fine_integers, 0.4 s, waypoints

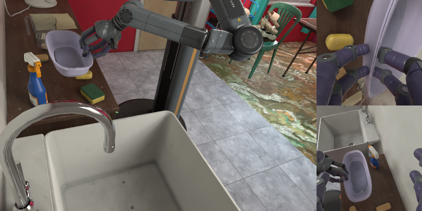R 621 24 516, 14 79 -60, 98 -21 -5, 151, tips 22 -87 176, 22 87 176, -22 87 176, -22 -87 176. L 474 156 173, 60 -28 -75, 80 13 58, 0, tips 22 9 175, 22 -8 175, -22 -8 175, -22 9 175. Camera 672 1078 699, -43 -64 -64, -89 42 18
62054,2356,51576,-18713,-14705,-8779,15130,2211,-8740,17601,2211,8720,17607,-2211,8720,17607,-2211,-8720,17607,47373,15586,17255,16941,17623,2940,0,2212,886,17504,2211,-848,17518,-2211,-771,17487,-2211,944,17536

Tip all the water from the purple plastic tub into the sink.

62054,2355,51579,-18728,-14706,-8783,15130,2211,-8739,17601,2211,8718,17607,-2211,8718,17607,-2211,-8718,17607,45242,22048,17727,16775,17812,3069,0,2211,-1092,16421,2211,2189,15779,-2211,2162,15747,-2211,-2132,15775
